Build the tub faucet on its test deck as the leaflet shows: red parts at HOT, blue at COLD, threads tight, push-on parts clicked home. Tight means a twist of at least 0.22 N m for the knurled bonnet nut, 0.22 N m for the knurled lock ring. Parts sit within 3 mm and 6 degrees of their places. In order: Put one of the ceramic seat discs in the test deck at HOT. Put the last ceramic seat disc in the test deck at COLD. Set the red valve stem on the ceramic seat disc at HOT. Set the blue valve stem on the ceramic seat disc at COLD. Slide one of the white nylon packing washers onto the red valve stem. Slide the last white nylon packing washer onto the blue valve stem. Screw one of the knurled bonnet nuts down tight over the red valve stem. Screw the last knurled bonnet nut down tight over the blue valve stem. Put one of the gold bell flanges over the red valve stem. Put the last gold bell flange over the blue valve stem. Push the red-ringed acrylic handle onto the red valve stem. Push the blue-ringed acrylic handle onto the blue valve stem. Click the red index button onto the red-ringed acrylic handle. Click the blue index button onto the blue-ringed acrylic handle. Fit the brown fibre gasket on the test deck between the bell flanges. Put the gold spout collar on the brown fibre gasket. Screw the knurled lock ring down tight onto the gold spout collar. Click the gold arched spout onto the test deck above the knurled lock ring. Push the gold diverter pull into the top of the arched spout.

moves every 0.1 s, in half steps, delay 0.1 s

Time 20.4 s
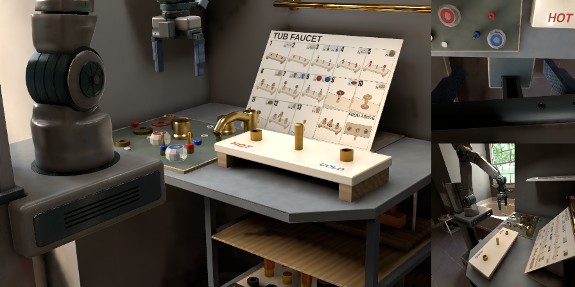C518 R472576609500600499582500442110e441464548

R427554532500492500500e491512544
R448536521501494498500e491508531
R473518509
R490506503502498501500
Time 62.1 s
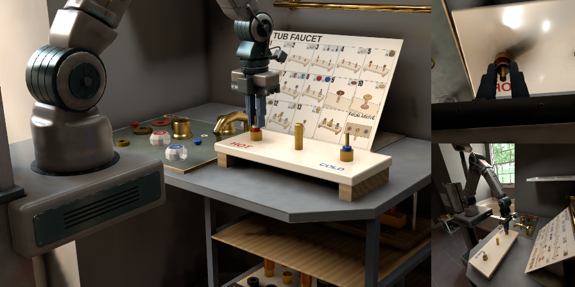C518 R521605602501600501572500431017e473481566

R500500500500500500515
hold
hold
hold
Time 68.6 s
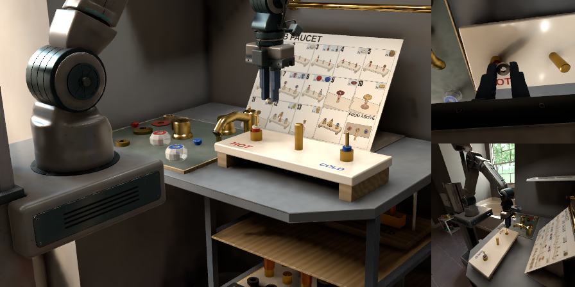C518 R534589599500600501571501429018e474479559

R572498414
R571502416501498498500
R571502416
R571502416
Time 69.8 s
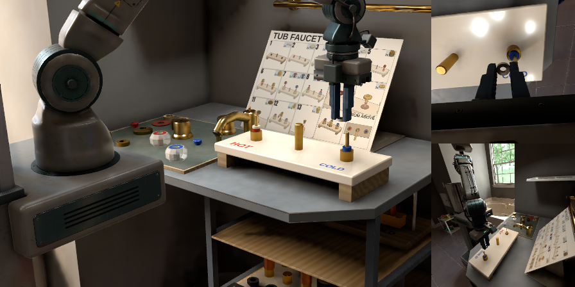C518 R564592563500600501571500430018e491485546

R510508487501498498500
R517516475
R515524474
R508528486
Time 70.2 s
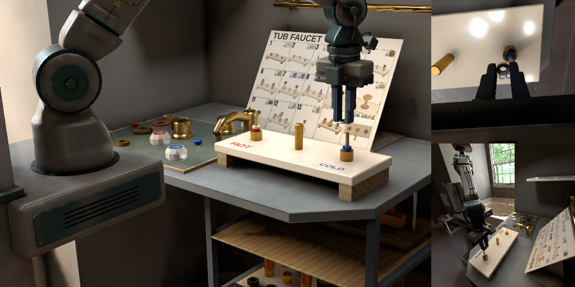C518 R566594559501600502572500431018e493487545

R501524496
R500518497e505508509
R501510498
hold
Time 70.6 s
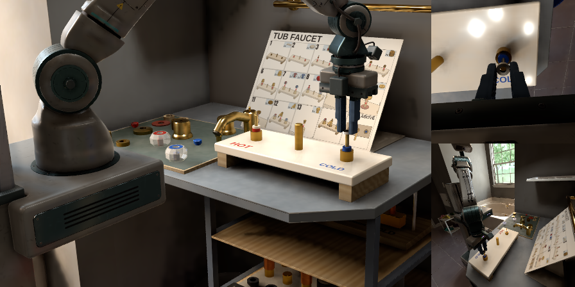C518 R566598558501600502572500431018e495489546

hold
hold
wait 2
R499500502
hold
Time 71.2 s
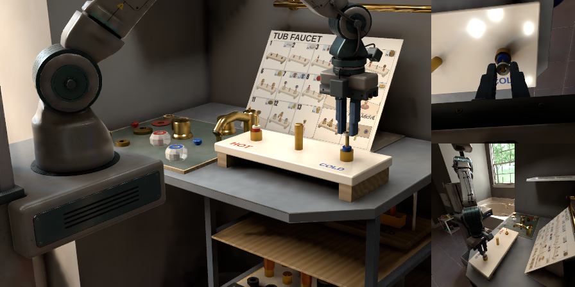C518 R566599558501600502572500431018e495489546

hold
hold
R500512500
R500524500
R500530500
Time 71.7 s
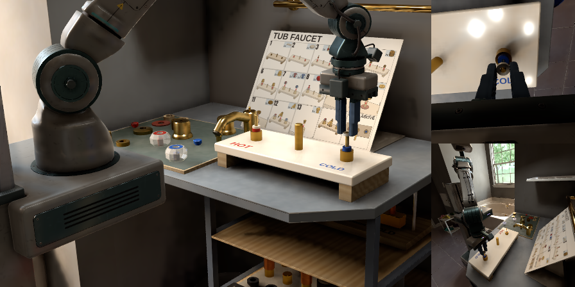C518 R566600558501600502572500431018e496490546

R500524500
R498516499
R500508500
R500504500
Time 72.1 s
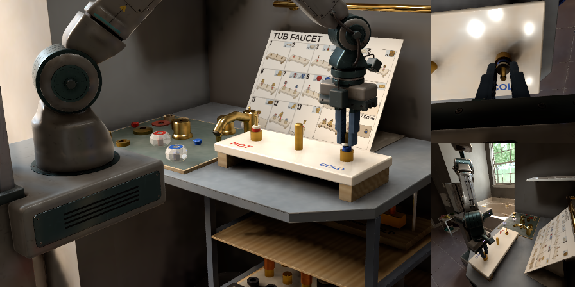C518 R566604558501600502572500431018e497491547

R500502500500500500514
hold
hold
hold
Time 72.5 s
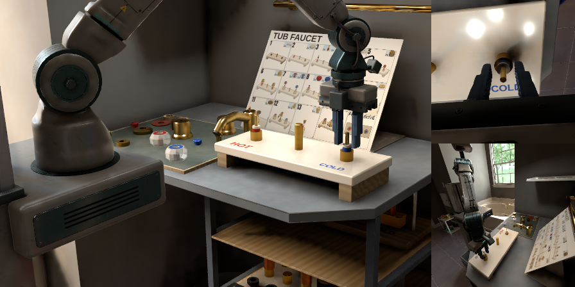C518 R566605558501600502572500431032e497491547

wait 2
R500472500
R496446505
R482430524500492500500
R460436548500482500520
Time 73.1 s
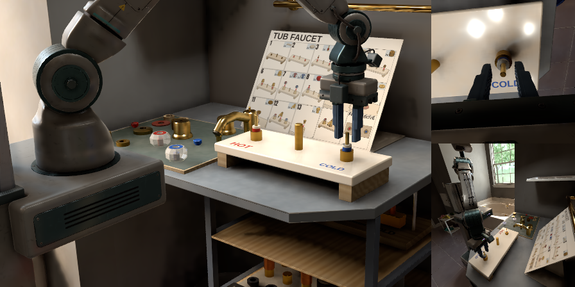C518 R566598559501600502572500431032e493487546

R443458570500474500500
R433480580500472500500
R431496583499470502500
R429498584499468502500
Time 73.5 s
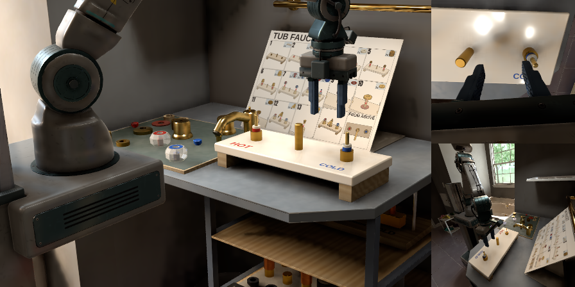C518 R554590573501600502583500445052e484481550

R429496584500468500500
R429496584500468500500
R431498583500470500500
R432498584500470500500
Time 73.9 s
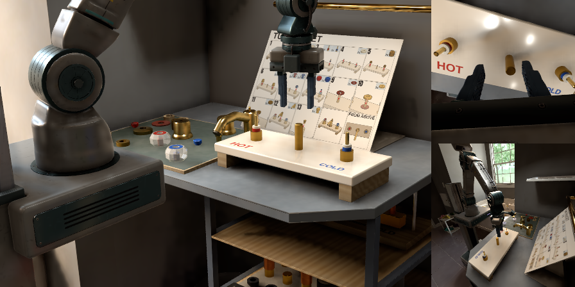C518 R540590591501600501594500465052e477479555

R429498584500470500500
R429500584499468502500
R429504584499468502500
R431508586500468500500
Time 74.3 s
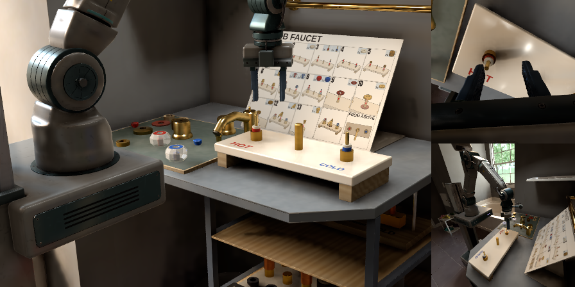C518 R526590608500600501599500486052e473479561

R429514584500470500500
R431516583500470500500
R432522584500470500500
R432524584500470500500
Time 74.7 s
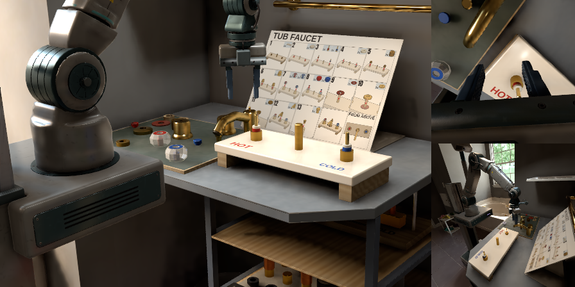C518 R512593625500600501600500508052e470481569

R432528581500470500500
R433530580500470500500
R432532581502470501500
R433532582500470500500
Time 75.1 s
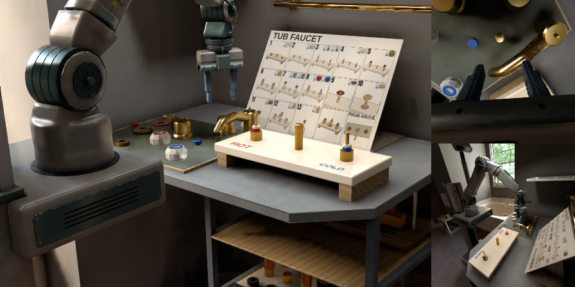C518 R498598642500600500596500529052e468488580

R432532581500470500500
R432530581500470500500
R433530580502470501500
R435530581501470498500
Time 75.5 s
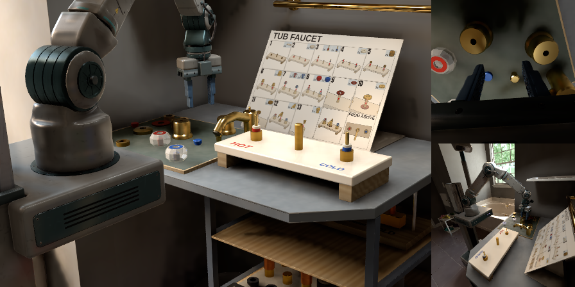C518 R484605659500600500587501549052e465497591

R438532576501472498500
R442530571500474500500
R457530552502480501500
R475528532500488500500
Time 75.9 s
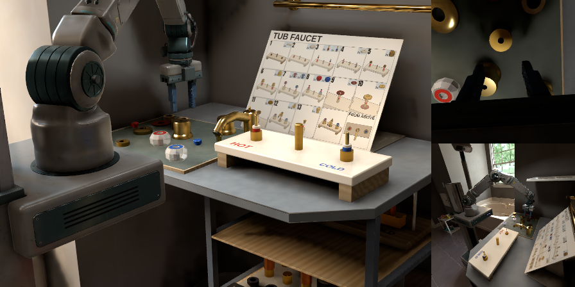C518 R472611674500600499576501565052e461507601

R491518511
R498508503
R500500500503500500500
hold
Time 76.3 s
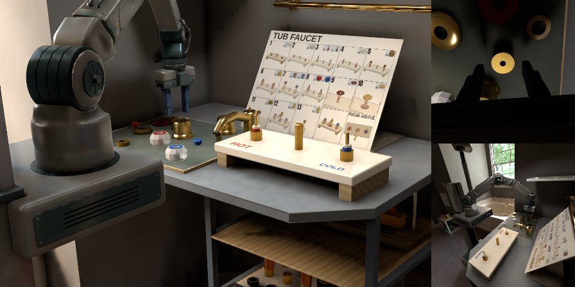C518 R470615677500600499574500567052e460510603

hold
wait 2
R501500498
R500500497
hold
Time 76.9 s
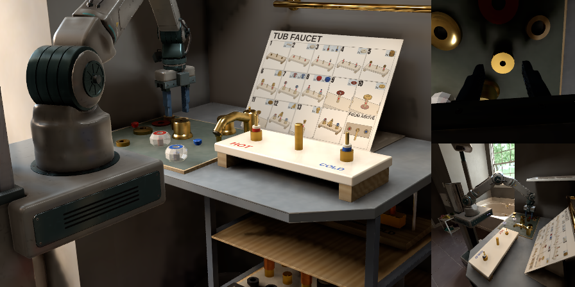C518 R470614677500600500574500568052e460509602

hold
hold
R500522500
R499544502
R499550502
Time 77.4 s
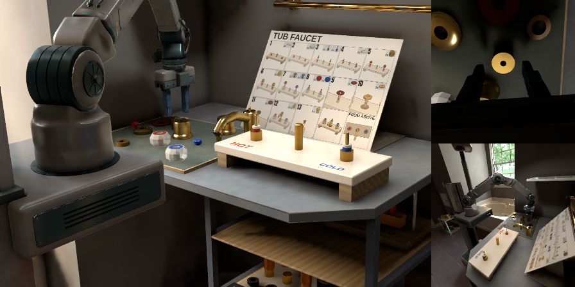C518 R470617676500600500574500568052e460512604

R499538502
R500520497
hold
R503502500
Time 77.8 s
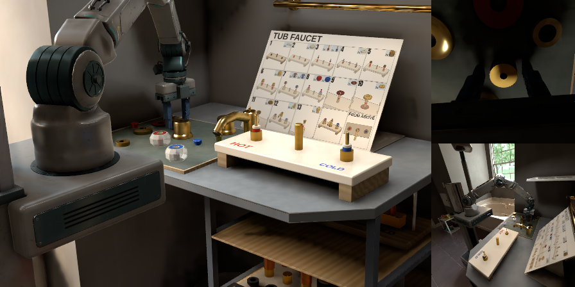C518 R469624677500600500574500568052e461514605

hold
R500500500500500500460
R498498499500500500460
R498498499500500500460
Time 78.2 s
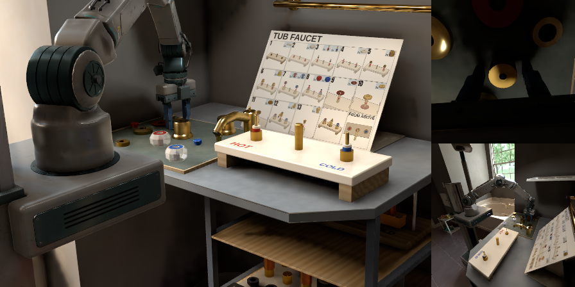C518 R470624677500600500574500568035e461515605

R500500500500500500490
R500500500500500500490
R500500500500500500490
hold
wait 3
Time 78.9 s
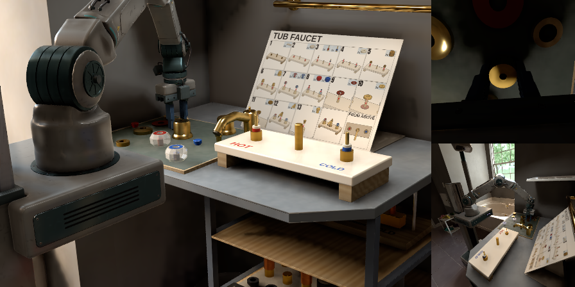C518 R470624677500600500574500568035e461515605

R501472498
R506446492500498500500
R521428470500490500500
R536432447499480502500
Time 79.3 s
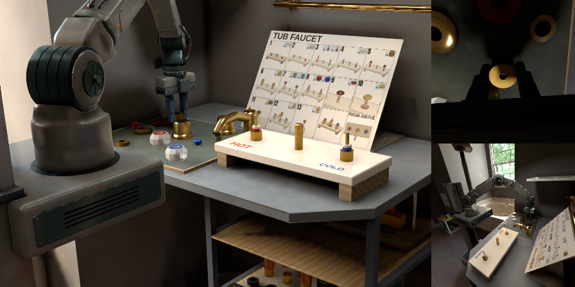C518 R471615674500600500572500570035e461508601

R552440429499474502500
R557448420500472500500
R559454417500470500500
R557456417500470500500
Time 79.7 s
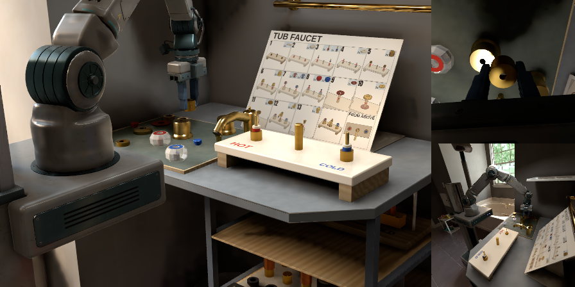C518 R482604659500600501557499582035e468495588

R559460417500470500500
R558462416498470499500
R559464414497470500500
R562468414499470502500
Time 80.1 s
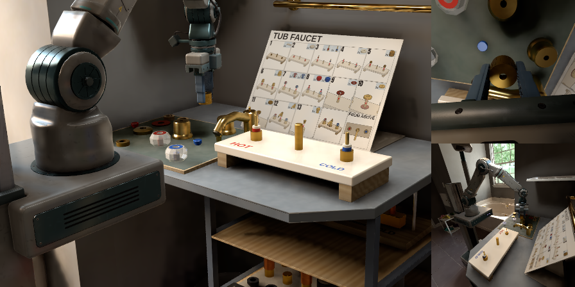C518 R494596642500600500538500592035e473486573

R563472412499468502500e516468434
R563476412500468500500
R560478413500468500500
R563480412500468500500
